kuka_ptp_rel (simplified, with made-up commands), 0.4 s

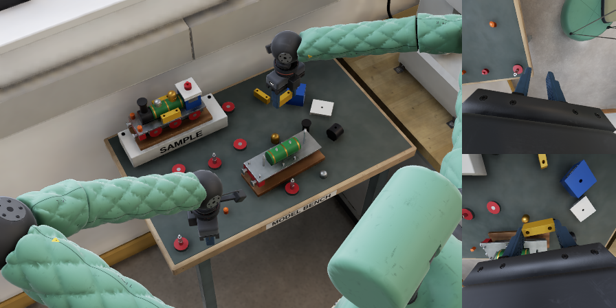R joints 95 64 -110 101 -92 74 38, 757 -460 145, 1 0 -100, -1 -100 0, 58. L joints 115 22 -130 127 92 -53 151, 555 11 173, 1 0 -100, -82 58 -1, 31. Torso joints 801. Base. Camera -73 438 1552, 45 -37 -81, -67 -74 -4

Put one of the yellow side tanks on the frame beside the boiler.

R: PTP_REL {A1 0.47, A2 2.25, A3 0.32, A4 11.00, A5 -2.82, A6 1.32, A7 12.88}
R: GRIP(48.1)
L: PTP_REL {A1 -0.04, A2 0.00, A3 -0.03, A4 -0.01, A5 -0.05, A6 0.03, A7 0.01}
